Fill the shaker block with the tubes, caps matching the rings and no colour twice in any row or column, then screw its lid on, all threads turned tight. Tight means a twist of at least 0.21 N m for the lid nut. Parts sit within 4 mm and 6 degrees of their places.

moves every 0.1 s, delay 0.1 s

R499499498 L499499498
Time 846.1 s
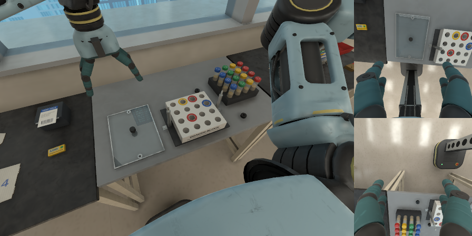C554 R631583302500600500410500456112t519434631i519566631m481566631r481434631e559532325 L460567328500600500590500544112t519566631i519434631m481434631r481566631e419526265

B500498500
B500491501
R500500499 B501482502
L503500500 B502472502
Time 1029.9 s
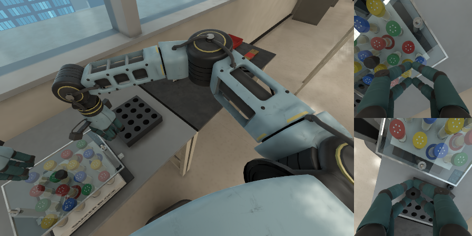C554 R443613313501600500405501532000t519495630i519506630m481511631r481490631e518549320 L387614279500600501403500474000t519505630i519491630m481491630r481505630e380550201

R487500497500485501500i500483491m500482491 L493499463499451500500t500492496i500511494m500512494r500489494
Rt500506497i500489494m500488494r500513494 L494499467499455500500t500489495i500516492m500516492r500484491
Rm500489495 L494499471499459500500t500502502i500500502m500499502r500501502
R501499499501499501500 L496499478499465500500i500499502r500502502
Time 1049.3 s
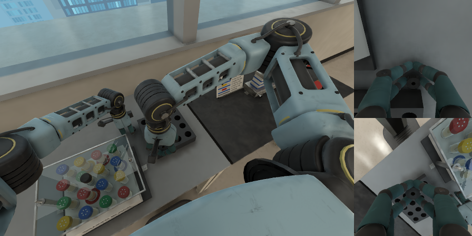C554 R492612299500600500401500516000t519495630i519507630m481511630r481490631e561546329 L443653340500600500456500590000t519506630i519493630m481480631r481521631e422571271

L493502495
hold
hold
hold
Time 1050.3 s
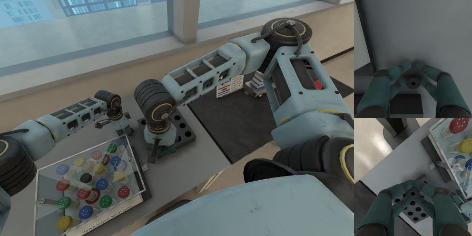C554 R492612299500600500401500516000t519495630i519507630m481511630r481490631e561546329 L441654339500600500456500590020t519519631i519483631m481477631r481523631e419571270

Li500492500m500497500
hold
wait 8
L500498498
L501498499
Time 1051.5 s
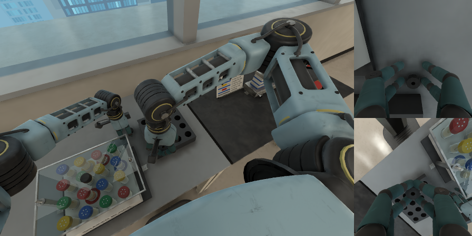C554 R492612299500600500401500516000t519495630i519507630m481511630r481490631e561546329 L441654339500600500456500590034t519525632i519475631m481474631r481525631e419571270

L504498501
L507499502
L511500504
L511500504
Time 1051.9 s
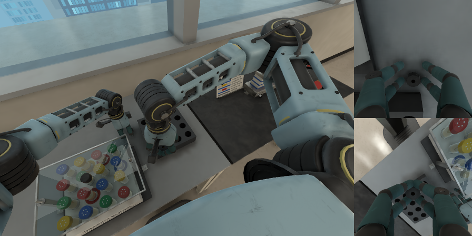C554 R492612299500600500401500516000t519495630i519507630m481511630r481490631e561546329 L442653339500600500456500590034t519525632i519475631m481474631r481525631e420571270

L509499503
L505499501
hold
hold
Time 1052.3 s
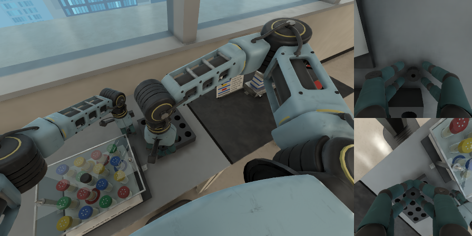C554 R491612299500600500401500516000t519495630i519507630m481511630r481490631e561546329 L445653341500600500456500590034t519525632i519475631m481474631r481525631e423572272

hold
L501499500t500494499i500505500m500505500r500495500
L502499501
Lt500494500i500505500m500505500
Lt500495500i500505500m500505500r500495500
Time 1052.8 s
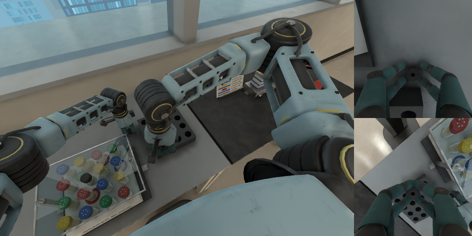C554 R492612299500600500401500516000t519495630i519507630m481511630r481490631e561546329 L445653341500600500456500590025t519520631i519479631m481478631r481522631e424572272

Lt500496500i500505500m500505500r500495500
Lt500495500i500505500m500505500
Lt500495500i500505500m500505500r500495500
Lt500495500i500505500m500505500r500495500
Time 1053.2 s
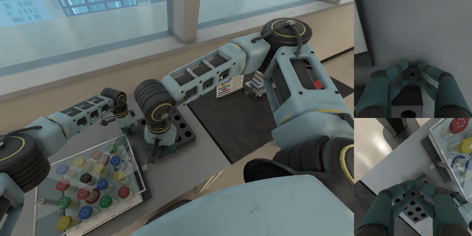C554 R492612299500600500401500516000t519495630i519507630m481511630r481490631e561546329 L446653341500600500456500590015t519515631i519484631m481483631r481517631e425572272

Lt500495500i500505500m500505500
Lt500495500i500505500m500505500r500495500
Lt500495500i500505500m500505500r500495500
Lt500495500i500506500m500505500r500501500
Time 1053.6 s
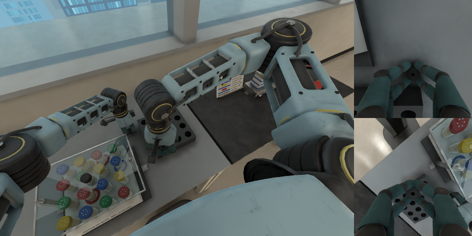C554 R492612299500600500401500516000t519495630i519507630m481511630r481490631e561546329 L446653341500600500456500590004t519509631i519488631m481489631r481512631e424572272

Lt499500500i500506500m500500499r500501500
L500500498t500498499i500503499m500502499r500497499
Lt500493497i500509495m500509496r500489496
Lt500488495i500516492m500516493r500482493
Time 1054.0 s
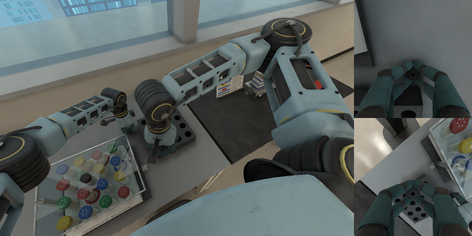C554 R492612299500600500401500516000t519495630i519507630m481511630r481490631e561546329 L446653341500600500456500590000t519507631i519492631m481491631r481511631e424572272

Lt500486493i500519489m500520490r500480490
Lm500517491
Lr500484492
Li500516491
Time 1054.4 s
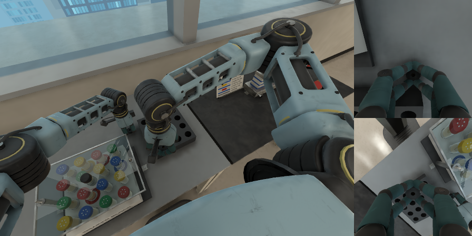C554 R492612299500600500401500516000t519495630i519507630m481511630r481490631e561546329 L446653341500600500456500590000t520503629i519495630m481495629r481506629e424572272

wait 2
Lt499493496i500513493m500513493r500486493
Lt499502500i500503498m500503498r500496498
Lt499513502i500490501m500491501r500508501
Lt499515502i500486502m500487502r500512502
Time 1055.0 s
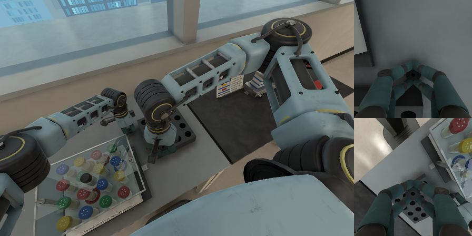C554 R492612299500600500401500516000t519495630i519507630m481511630r481490631e561546329 L446653341500600500456500590000t520504629i519495630m481494630r481507630e424572272

Lt499515501i500485501m500486501r500513501
Lt499508500i500487501m500488501r500509501
Lt500502500i500491500m500491500r500504500
Li500494500r500501500
